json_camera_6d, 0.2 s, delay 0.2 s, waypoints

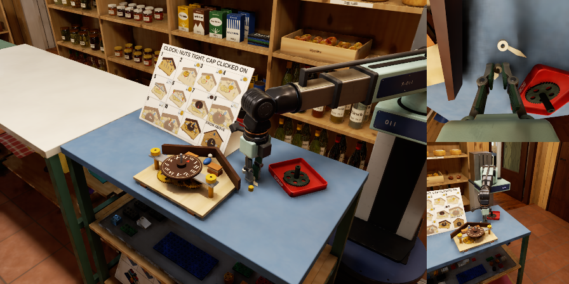R 115 97 985, 0 85 53, 79 -32 52, 15. Base. Camera 621, 0 -85 -53
{"arm": {"position": [0.115, 0.097, 0.985], "rotation": [-0.610, -0.419, 0.673, 0.793, -0.322, 0.517], "gripper": 0.015}, "base": [0.000, 0.000, 0.000]}

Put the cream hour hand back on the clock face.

{"arm": {"position": [0.114, 0.083, 0.976], "rotation": [-0.603, -0.422, 0.677, 0.798, -0.319, 0.512], "gripper": 0.009}, "base": [0.000, 0.001, 0.000]}
